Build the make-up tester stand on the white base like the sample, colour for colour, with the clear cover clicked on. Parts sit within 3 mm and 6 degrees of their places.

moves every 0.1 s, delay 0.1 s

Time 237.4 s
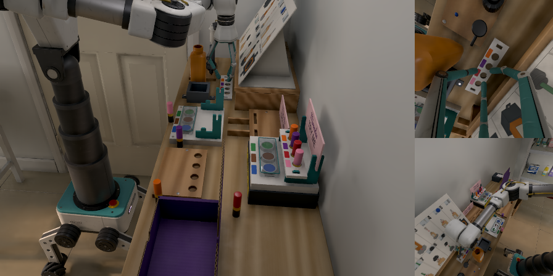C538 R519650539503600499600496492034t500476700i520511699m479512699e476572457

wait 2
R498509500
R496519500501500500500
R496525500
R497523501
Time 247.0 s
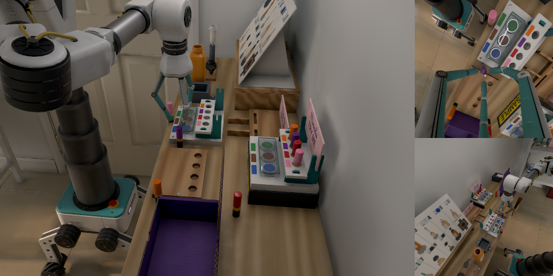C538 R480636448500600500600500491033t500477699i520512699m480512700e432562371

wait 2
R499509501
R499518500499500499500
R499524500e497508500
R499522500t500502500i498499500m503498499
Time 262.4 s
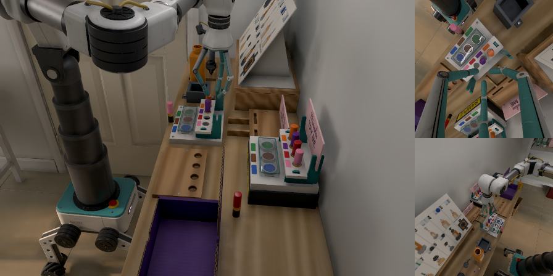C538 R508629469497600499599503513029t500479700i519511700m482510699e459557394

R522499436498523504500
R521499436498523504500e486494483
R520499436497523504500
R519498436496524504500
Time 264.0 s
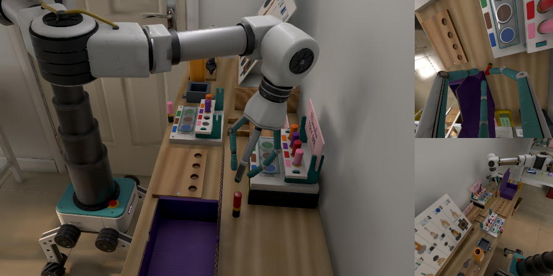C538 R519632384477597498559513420029t500479700i519511700m482510699e443554378

hold
R499502500
hold
hold
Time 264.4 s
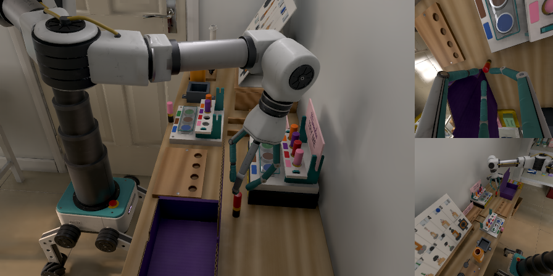C538 R518636381476597498555512417029t500479700i519511700m482510699e444556378

hold
R498508502
R498518502
R498524502
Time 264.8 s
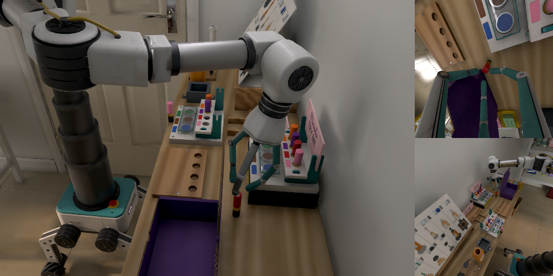C538 R518638381476597498555512417029t500479700i519511700m482510699e444557378

R498523502t500504500i497498500m502499501
R499516502t500506500i495497500m504498501
Rt500506500i495497500m504498500
Rt500506500i495497500m505497500
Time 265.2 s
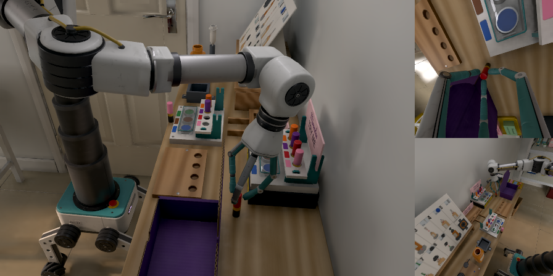C538 R518645382476597498555512417021t500484700i515509700m485509700e444560379

Rt500506500i495497500m505497500
R499499501t500502499i498499499m501499499
Rt500507497i491495496m509495496e503499502
Rt500513495i483490493m517490493
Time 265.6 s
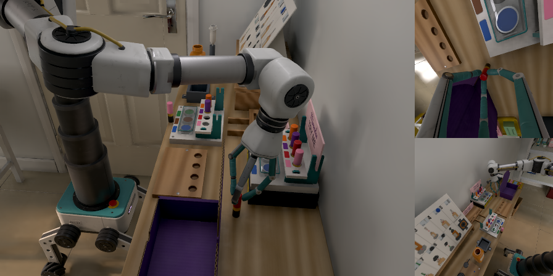C538 R518646382476597498555512417016t500487700i513508700m486508700e444560379

Rt500517494i479487491m522488491
Rt500516494m521488491
Ri479488491
R498492501500499500500
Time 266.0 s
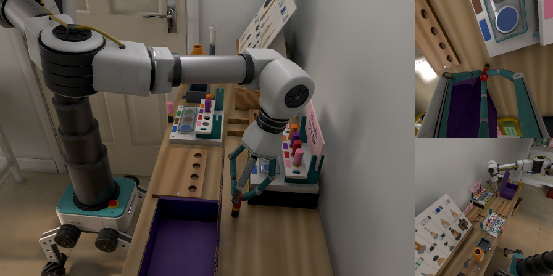C538 R518646382476597498555512417013t500489699i512507699m488507699e444560379

R498479501
R499463505500498500500
R501449510500498500500
R504445521500496500500e505477502
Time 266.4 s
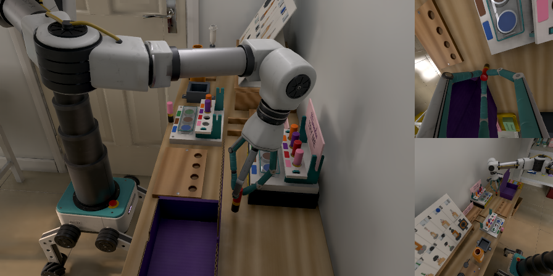C538 R518639382476597498556512418013t500489699i512507699m488507699e444558378

R506449531500495500500
R508459544500494500500
R508471555500493500500
R506481562500492500500
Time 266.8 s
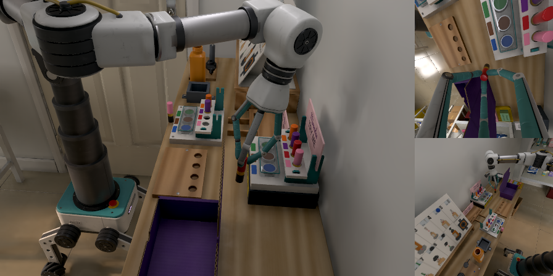C538 R521623392476597496561512421013t500489699i512507699m488507699e446551379

R500487567500492500500
R494488568500492500500e514496514
R487489568500491500500e512487512
R482489567500491500500e511484511
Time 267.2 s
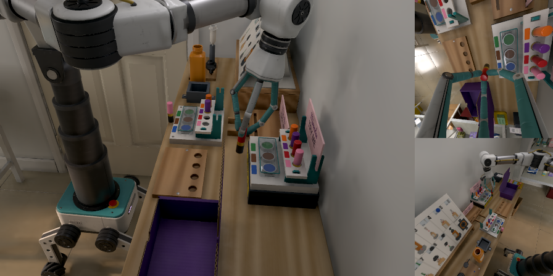C538 R521619413477597494568511427013t500489699i512507699m488507699e451550384

R479489566501491500500e509488510
R476490565501492501500e512494513
R474490565501492501500e511494513
R473492564500491501500e513486516
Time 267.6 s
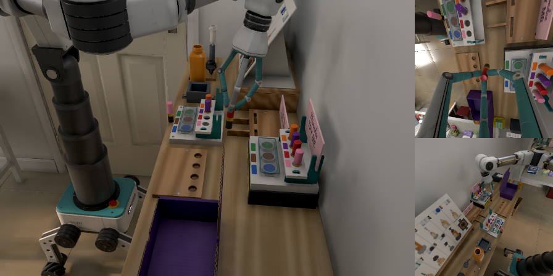C538 R515616435478597492575511435013t500489699i512507699m488507699e455545388

R472494564500491500500e514486518
R472502562500492500500e515490520
R474511558500492501500e516501522
R478522550501493501500
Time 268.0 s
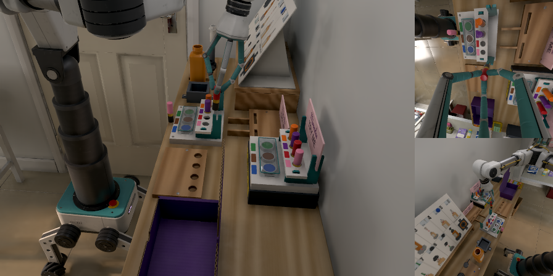C538 R507615453479597489580511442013t500489699i512507699m488507699e460541394

R482533539501494501500
R487538527
R492535516500498500500t500514495i478488491m522488491
R496526508
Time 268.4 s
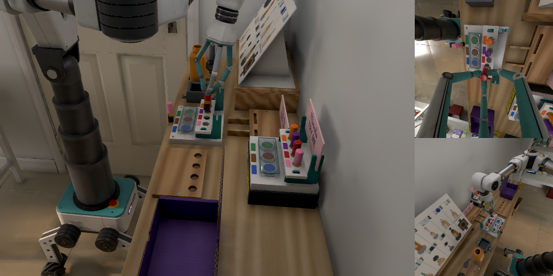C538 R501626467478597488584512448013t500489699i512507699m488507699e464546401

R498514504500499500500
hold
R499500501
hold
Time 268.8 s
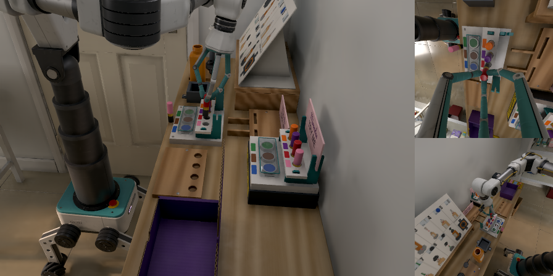C538 R500631468478597488585513449013t500489699i512507699m488508699e465549402

hold
R499500501500500497500
R498501501500500494500
R497501502500500493500
R497502502500500494500
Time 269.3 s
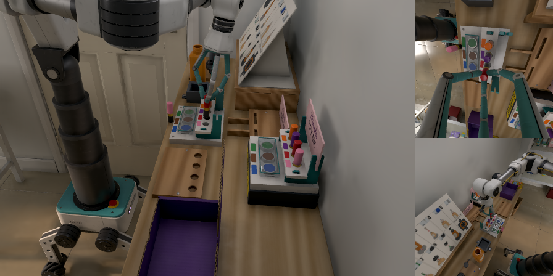C538 R501631468482598488585510449013t500489699i512507699m488508699e464550401

R497506502500500496500
R499511501
R499515501
R499516501
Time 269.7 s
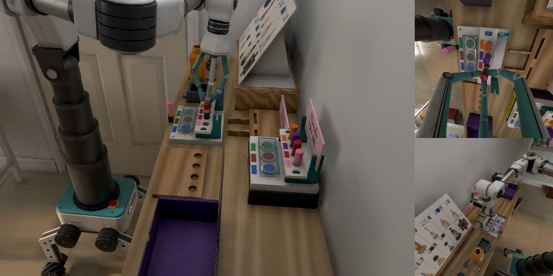C538 R500634469486598488586506449013t500489699i512507699m488508699e463551400

R499516501
R499515501
R499512501
R499508501
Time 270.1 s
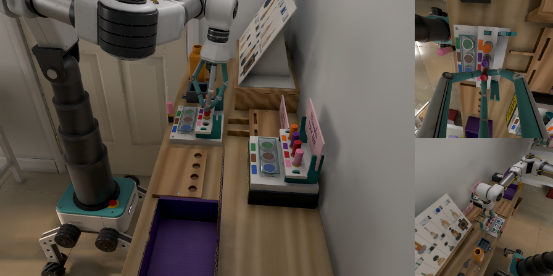C538 R500639469486598488586506449013t500489699i512507699m488508699e463554400

hold
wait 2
R499500501t500507498i489494496m511494496
R499499501t500499500i500500501m500500501
Ri501500500m499500500
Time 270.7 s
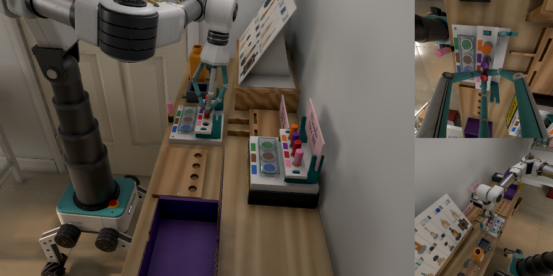C538 R501641469486598488586506449015t500488699i512508700m487508700e463555400

Rt500499500i501501500m499501500
Rt500498500i501501499m499501499
R499497501t500497500i502501500m498501500
R499488501t500495500i504502500m497502500e499491497
R496478502t500496500i503501500m498501500
R483471507502500498500t500497500
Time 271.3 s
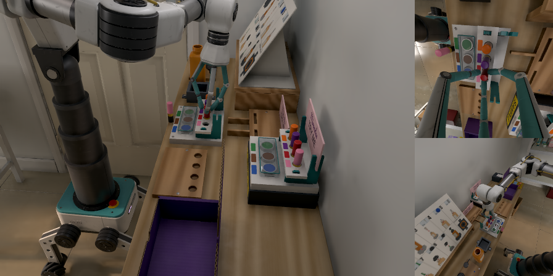C538 R500640469486598488586506449023t500483699i515509700m484510700e463554400

R468471513503500496500t500497500i502501500m498501500
R451477519505500494500t500496500i503502500m497502500
R440486523507499493500m497501500
R436497525507499492500
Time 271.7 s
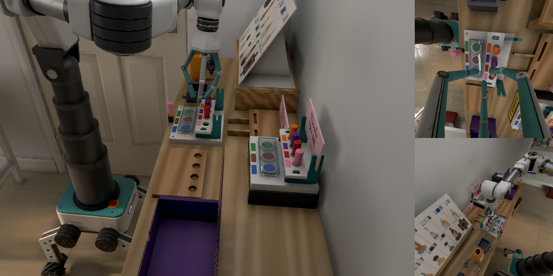C538 R493631472490599491586504449030t500479699i519511700m481511700e461550396

R439506523507500493500e488511486
R453514518505500495500
R470519512504500497500
R485516507
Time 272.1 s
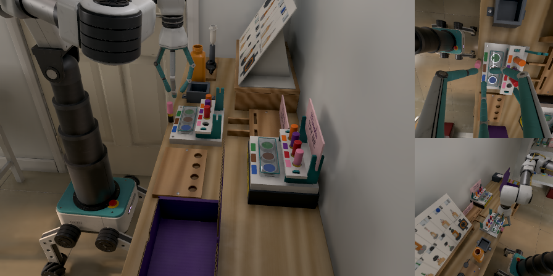C538 R474632480499600498586500450033t500477699i520512700m480511700e458553392

hold
R498503502
hold
hold
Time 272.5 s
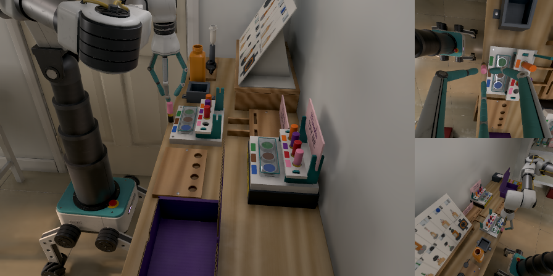C538 R471637481500600500586500450033t500477699i520512700m480511700e457556391

hold
hold
R499509501
R500519501
R500524501
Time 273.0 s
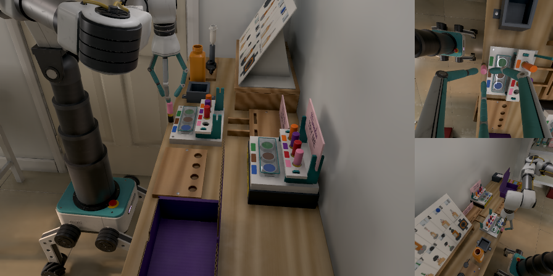C538 R471638481500600500586500450033t500477699i520512700m480511700e457557391

R499523501t500502500i497498500m503499500
R499515501t500504500i496497500m505498500
R499508501t500504500i496497500m505497500
R499503501t500504500i495497500m505497500
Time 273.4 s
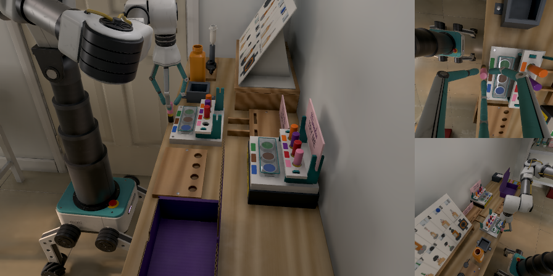C538 R471645481500600500586500450026t500480699i517509700m483510700e456561392

Rt500504500i495498500m505497500
Rt500504500i495498500m505497500
Rt500504500i495497500m505497500
Rt500502499i495497498m505497498
Rt500508497i488493495m512493495
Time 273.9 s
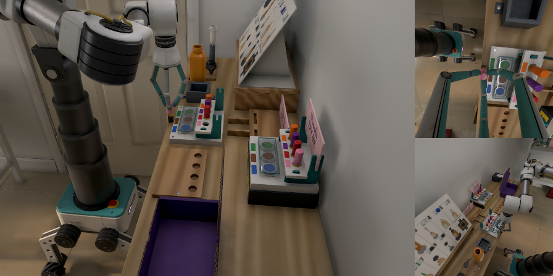C538 R471646481500600500586500450016t500485700i512507700m488507700e456562392

Rt500515495i481489491m519489491
Rt500516494i480489490m521489490
R499492501i480489491
R499481499m520488491
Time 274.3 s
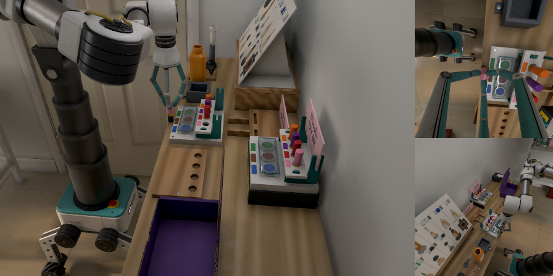C538 R471646481500600500586500450013t500485699i511506699m489506699e456562392

R500470490
R501466475t500514495e482474475
R508468463
R519474456
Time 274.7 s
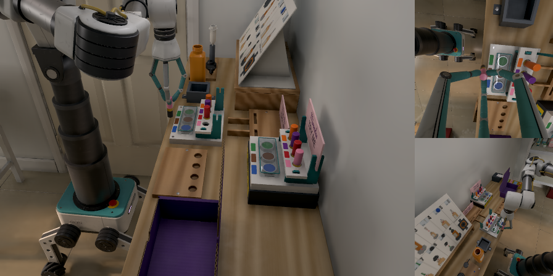C538 R471638478500600500587500450013t500486698i511506699m489506699e454557389

R533479460
R547481468
R555484478
R559487486499501500500e509490508
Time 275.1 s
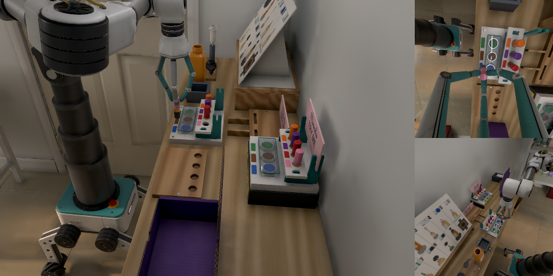C538 R480631464500600501586500450013t500486698i511506699m489506699e446551380

R551494491e510495509
R536504495e509500509
R520509497
R509508499
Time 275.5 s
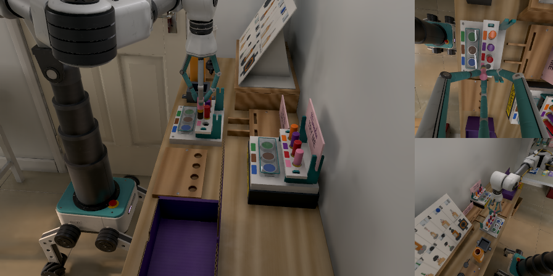C538 R497629460499600500586501449013t500486698i511506699m489506699e449549383

hold
hold
hold
hold
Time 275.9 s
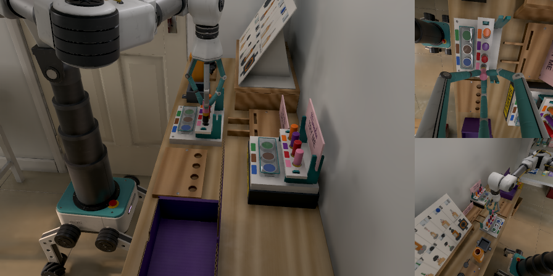C538 R500631459500600500586500449013t500486698i511506699m489506699e450550383

R498500501499500499500
R498501502m520487490
R498502502498500499500
R499503502
R499507502
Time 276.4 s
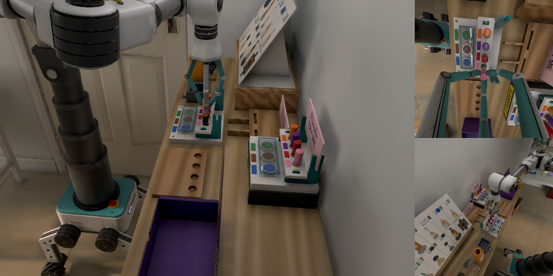C538 R500632460501600499586499449013t500486698i511506699m489506699e450550384

R499511501
R499514501
R500515501
R500516502
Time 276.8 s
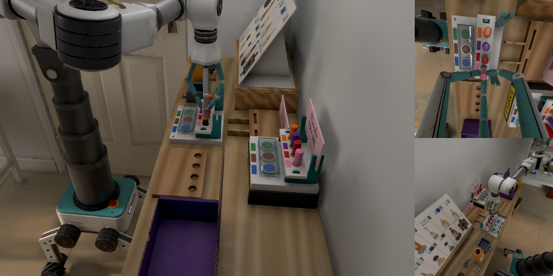C538 R500635459501600498586498449013t500486698i511506699m489506699e451552384

R499516502
R499512501
R499508501
hold
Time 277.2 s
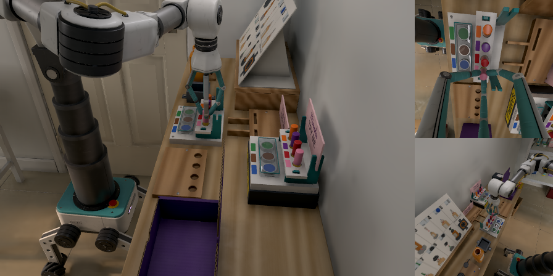C538 R500640460501600498586498449013t500486698i511506699m489506699e451555385

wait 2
Rt500507498i490494496m510493496
R499499501t500499500i500500501m500500501
Ri501500500m499500500
Rt500499500i501501500m499501500
Rt500498500i502501499m499501499
R499497501t500498500m498501500
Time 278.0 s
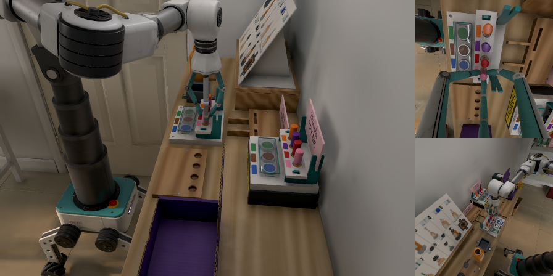C538 R500641460501600498586498449018t500484699i512507699m487507700e451555385

R499488501t500498500i502501500m498501500
R500477501499499500500i503502500m497502500
R507464502499497499500t500499501e502480500
R517458504500495499500i502501501m498501500
